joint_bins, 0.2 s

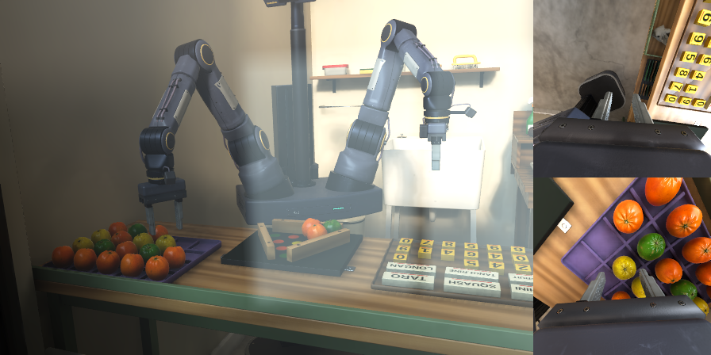R joints 24 22 -15 98 -13 49 -51, 382 -473 81, 0 1 -100, 36 -93 -1, 61. L joints -27 7 -32 111 -18 62 65, 374 281 183, 0 0 -100, 88 -47 0, 36. Torso joints 532. Base. Camera 1615 -421 443, -97 17 -20, 18 98 -5

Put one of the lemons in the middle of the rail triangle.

130 128 128 126 129 128 126 142 128 128 128 128 128 128 128 84 128 128 128 128
